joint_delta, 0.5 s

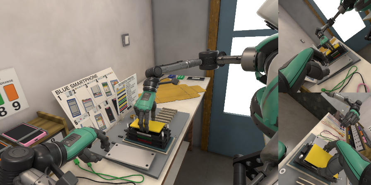R joints 88 30 -85 91 104 -58 -35, 475 40 102, -1 3 -100, 0 100 3, 60, tips 16 10 124, 24 85 125, 7 85 125, -10 43 56, -22 42 50. L joints 51 49 -21 68 121 -99 -79, 506 292 156, 1 -51 -86, 1 86 -51, 17, tips 15 -31 125, 23 -63 125, 6 -63 125, -10 -41 66, -21 -39 59. Torso joints 259. Base. Camera 198 558 494, 47 -79 -38, -87 -48 -9

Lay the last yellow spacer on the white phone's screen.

R493502499502496507497485t503535492i499482498m499482496r500500500l501499501 L501502499502496500500501t500500500i500500500m500501500r500501499l500500500 B500500500
